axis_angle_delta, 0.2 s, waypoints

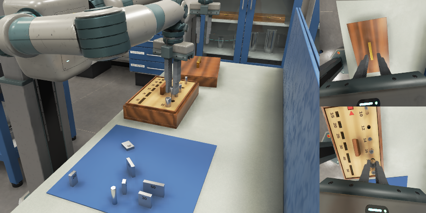R 525 -38 97, 0 0 -100, 96 -28 0, 17. L 531 403 164, 0 0 -100, 99 11 0, 32. Base. Camera 788 -891 484, -30 84 -45, 94 34 0

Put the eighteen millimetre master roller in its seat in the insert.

right position: 0.0 0.0 -0.6; rotation: 0.61 0.79 0.06 0.1; gripper: 0.0
left position: 0.0 0.0 0.0; rotation: 0.93 -0.36 -0.07 0.3
base: 0.0 0.0 0.0
